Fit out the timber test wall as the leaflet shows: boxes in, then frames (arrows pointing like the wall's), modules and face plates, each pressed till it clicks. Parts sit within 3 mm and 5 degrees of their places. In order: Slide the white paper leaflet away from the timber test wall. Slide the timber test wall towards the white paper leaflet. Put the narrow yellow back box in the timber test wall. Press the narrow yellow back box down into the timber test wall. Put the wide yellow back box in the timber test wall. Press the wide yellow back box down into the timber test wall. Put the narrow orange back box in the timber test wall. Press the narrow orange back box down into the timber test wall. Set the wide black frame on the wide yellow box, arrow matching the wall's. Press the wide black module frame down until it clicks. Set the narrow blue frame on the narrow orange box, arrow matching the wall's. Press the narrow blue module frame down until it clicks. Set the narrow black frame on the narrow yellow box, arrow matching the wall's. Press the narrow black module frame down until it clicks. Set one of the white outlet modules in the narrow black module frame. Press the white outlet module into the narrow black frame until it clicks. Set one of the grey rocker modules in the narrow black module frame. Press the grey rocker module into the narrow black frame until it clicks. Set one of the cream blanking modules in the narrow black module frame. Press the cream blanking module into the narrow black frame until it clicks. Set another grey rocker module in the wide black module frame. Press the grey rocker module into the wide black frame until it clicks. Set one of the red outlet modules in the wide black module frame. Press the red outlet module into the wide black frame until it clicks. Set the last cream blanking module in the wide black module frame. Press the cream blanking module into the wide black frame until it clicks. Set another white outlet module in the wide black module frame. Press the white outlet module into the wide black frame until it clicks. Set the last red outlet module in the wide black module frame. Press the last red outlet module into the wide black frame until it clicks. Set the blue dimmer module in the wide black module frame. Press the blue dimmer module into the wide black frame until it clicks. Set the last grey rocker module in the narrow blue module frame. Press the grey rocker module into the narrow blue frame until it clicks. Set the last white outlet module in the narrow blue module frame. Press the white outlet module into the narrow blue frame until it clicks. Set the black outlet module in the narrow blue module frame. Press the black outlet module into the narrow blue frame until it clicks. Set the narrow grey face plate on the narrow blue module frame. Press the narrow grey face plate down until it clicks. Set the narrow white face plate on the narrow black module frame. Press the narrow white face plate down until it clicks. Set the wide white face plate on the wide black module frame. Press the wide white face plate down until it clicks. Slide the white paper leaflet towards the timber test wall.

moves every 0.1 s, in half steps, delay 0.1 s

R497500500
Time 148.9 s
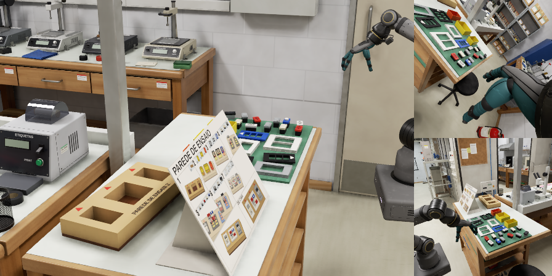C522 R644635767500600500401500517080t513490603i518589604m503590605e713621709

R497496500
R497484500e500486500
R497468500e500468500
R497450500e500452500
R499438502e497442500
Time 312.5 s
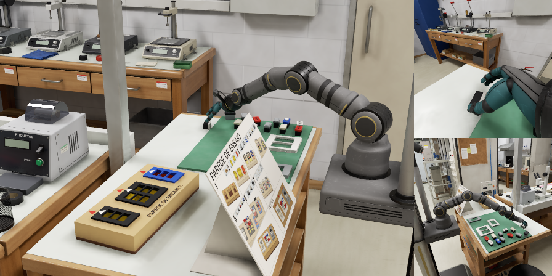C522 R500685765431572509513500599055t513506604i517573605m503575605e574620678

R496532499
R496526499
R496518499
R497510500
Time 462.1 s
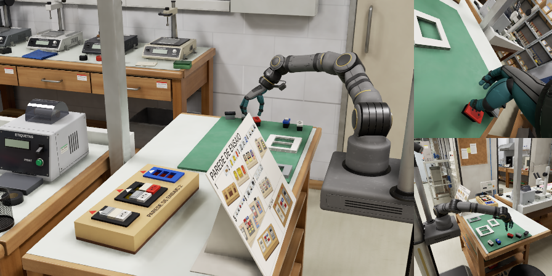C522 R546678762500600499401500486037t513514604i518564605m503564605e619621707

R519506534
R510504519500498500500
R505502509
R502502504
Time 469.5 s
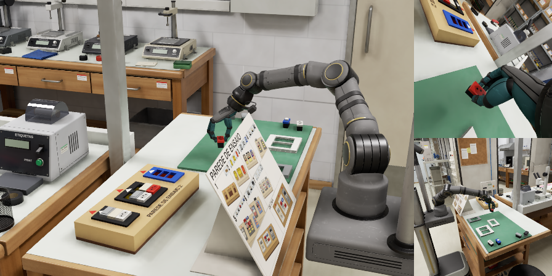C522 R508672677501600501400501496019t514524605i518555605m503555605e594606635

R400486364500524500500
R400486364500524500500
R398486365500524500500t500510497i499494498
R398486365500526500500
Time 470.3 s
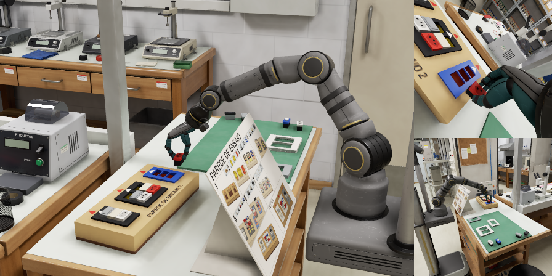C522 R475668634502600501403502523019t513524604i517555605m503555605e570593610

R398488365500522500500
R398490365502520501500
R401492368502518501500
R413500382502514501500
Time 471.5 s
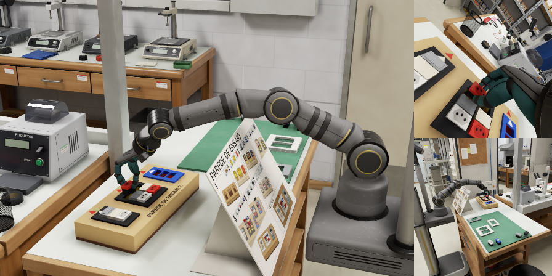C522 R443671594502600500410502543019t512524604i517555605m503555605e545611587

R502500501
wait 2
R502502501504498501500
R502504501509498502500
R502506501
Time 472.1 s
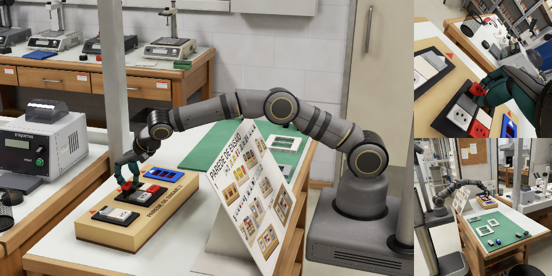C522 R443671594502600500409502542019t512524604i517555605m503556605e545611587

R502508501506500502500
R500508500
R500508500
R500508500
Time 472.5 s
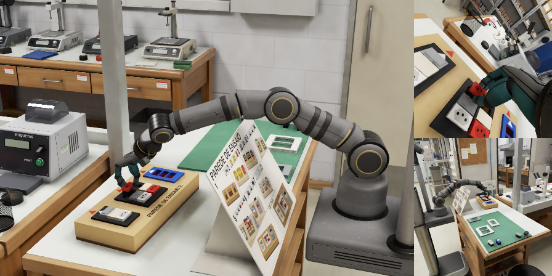C522 R443672594501600504409499542019t512524604i517555605m503556605e545611586

R502506501
R502506501
R502504501
hold
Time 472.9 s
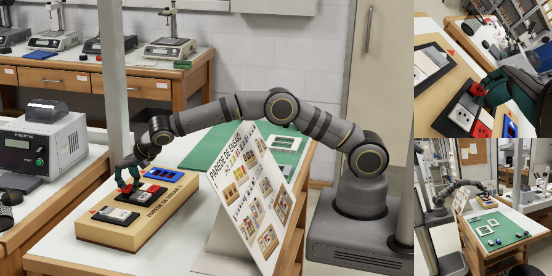C522 R443674594501600504409499542019t512524604i517555605m503556605e545611586

R500502503
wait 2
R500500503t501505499i500497499m500498499
R500498503t499500500i500500501m500499500
Rt500499500i500501500m500501500
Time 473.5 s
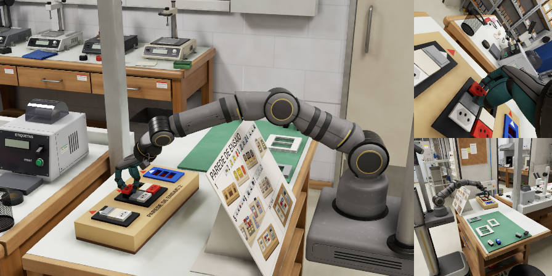C522 R443674594501600504409499542019t512523604i517555605m503556605e545611586

Rt500498500i500501500m500502500
Rt500498500i500502499m500503500
Rt500497500i500503500m500503500
Rt500497500
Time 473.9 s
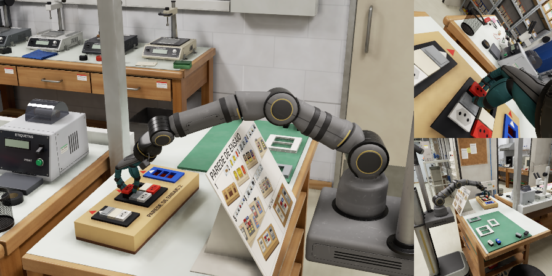C522 R443674594501600504409499542024t512521604i517557605m503558605e545611586

Ri500501500
hold
hold
Rm500501500
Ri500501500
R502498501m501501500
Rt500499500i500501500
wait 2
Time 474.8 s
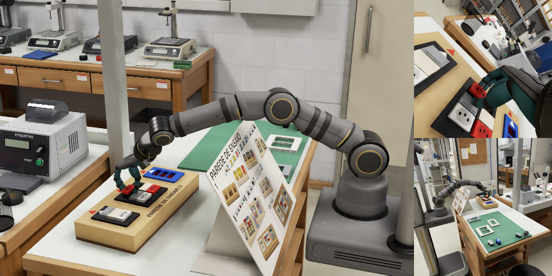C522 R443674594501600504409499542029t512519604i517560605m503561605e545611586

R502490501
R502480501t501500500
R502476501
R502478501t500502500i500498500m500497500
Rt500508500i500493500m500491500
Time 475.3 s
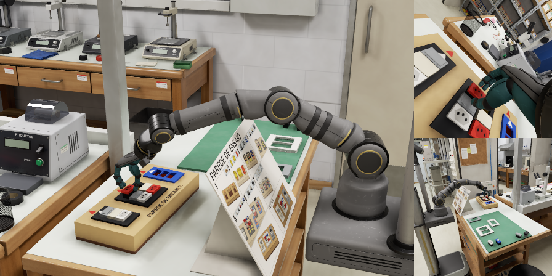C522 R443671594501600504409499542029t513518604i517560605m504561605e545610586

R502492501t500511500i500489500m500488500
Ri500492500m500494499
R500496503t501510497i500494498m500496498
Rt500499500i500499500m500497500
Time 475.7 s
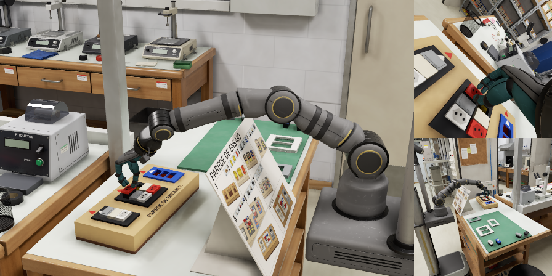C522 R444670594501600504409499542009t513528604i517550605m504551605e546610586

Rt500501500i500499500m500500501
Rt501515494i500490496m500496498
Rt500499501i500500501m500498500
Rt500501500i500500501m500498500
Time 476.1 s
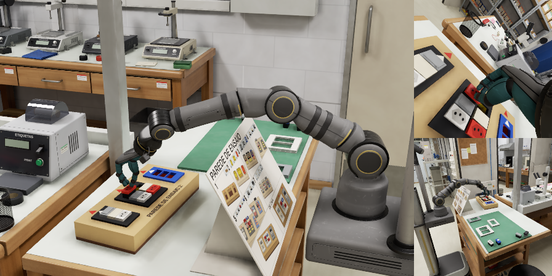C522 R444670594501600504409499542000t513536602i518545603m504548604e546610586

R502500501t501505498i499496498m500497499
R502506501497500500500t500501500i500498499m500499500
R503512503494500501500t502514495i500490496m500495498
R503520503493500502500t500495503i501503502m500502502
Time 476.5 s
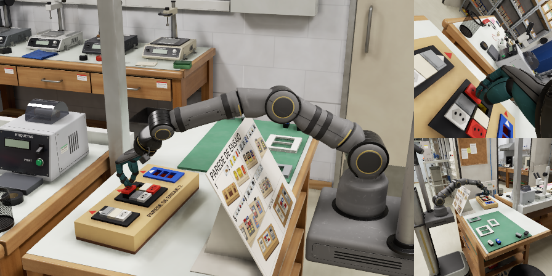C522 R444670594501600504409499542000t513536602i517545604m504546604e546610586

R502526504t500497501i500502501m500501501
R500528503496500502500t500494502i500503501m500503501
R500534503t500494502i500502501m500504501
R500530503i500502501
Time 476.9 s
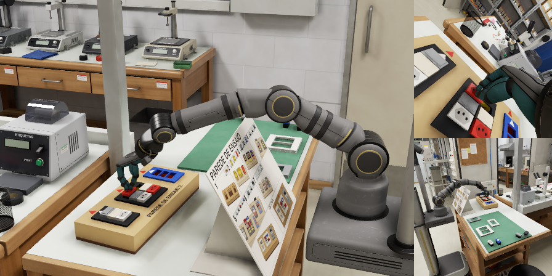C522 R444673594500600501409499542000t513535603i518546605m504545604e546610587

R502532504t499495502i500503501m500504502
R500534503t499494501
R502528501t499493502
Ri500503501m500501501
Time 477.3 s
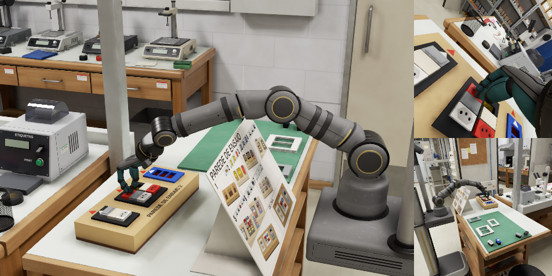C522 R444675594498600500409498542001t513534604i518547605m504548605e545611587

Rt500492502
Rt500491502
hold
Rt500490502i500504501
Rt500490502
R502524501t500486502i500507501m499504501
R502514501t500485502i500508501m499505501
R502500501t500480502i500513501m499509501
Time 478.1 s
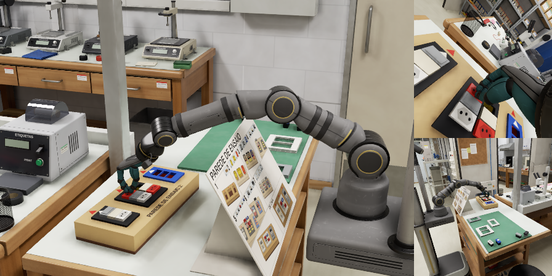C522 R444675594498600500409498542001t513533603i518547605m504548605e545611587

R500484503t500473501i499520501m500516501
R500472503t500469500i499523500m500521500
R503466500t500471499i500509500m501513500
R503468500t500492500i501499500m500502500
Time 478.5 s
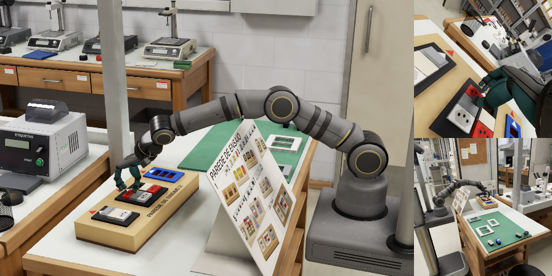C522 R444673594500600500409499542046t513508604i517568605m503566605e546610587

Rt500509500i501495500m500496500
Rt500513501m500496500
Rt500510500i500498500
hold
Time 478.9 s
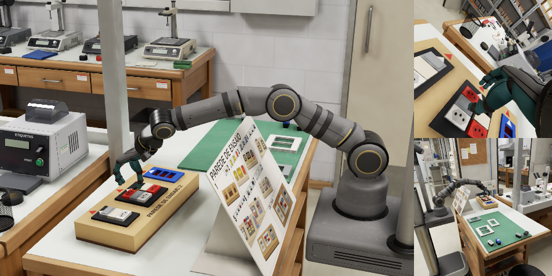C522 R444670594500600500409500542042t513510604i518565605m503564605e546609587

hold
B500499500
B500492500
B501478500
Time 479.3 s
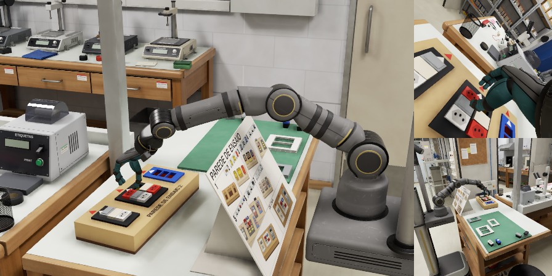C522 R444670594500600501409499542036t513514604i518564605m503564605e546609587

B502462500
B502448500
B502440500
B502437500
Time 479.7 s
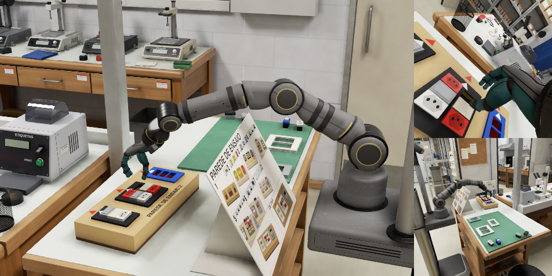C522 R449669613500600500409499542036t513514604i518564605m503564605e552609605

B502440500
B502448500
B501461500
B501478500
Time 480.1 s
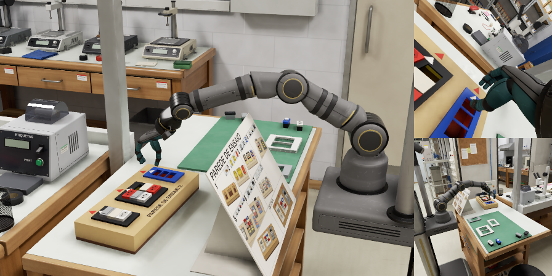C522 R456669633500600500409500542036t513514604i518564605m503564605e558609625

hold
hold
hold
hold
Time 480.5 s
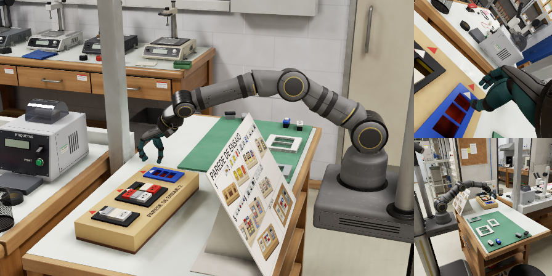C522 R456670634500600501409499542036t513514604i518564605m503564605e559609627

hold
R516500515
R532500534
R561502565
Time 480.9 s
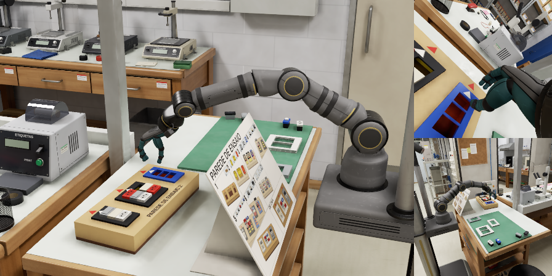C522 R458670636500600501409499542036t513514604i518564605m503564605e560607628

R583504588500498500500
R600506608
R611506617
R613506621498498499500
